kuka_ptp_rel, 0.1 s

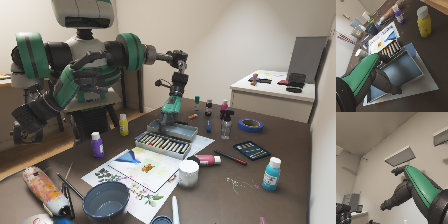R joints 24 13 -3 113 124 -52 -41, 477 -50 310, 1 100 0, 42 0 91, 96, tips 15 -12 123, 23 106 124, 6 106 125, -10 41 66, -21 39 59. L joints 11 82 -14 130 87 -49 -23, 402 219 38, 0 1 -100, -51 86 1, 85, tips 15 2 125, 23 -98 125, 6 -98 125, -10 -42 57, -22 -41 51. Torso joints 169. Base. Camera 1008 -202 406, -76 53 -37, 57 82 0

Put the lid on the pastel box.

R: GRIP(95.7)
L: PTP_REL {A1 0.58, A2 1.90, A3 1.69, A4 0.73, A5 2.55, A6 -0.45, A7 0.56}
L: GRIP(70.7)
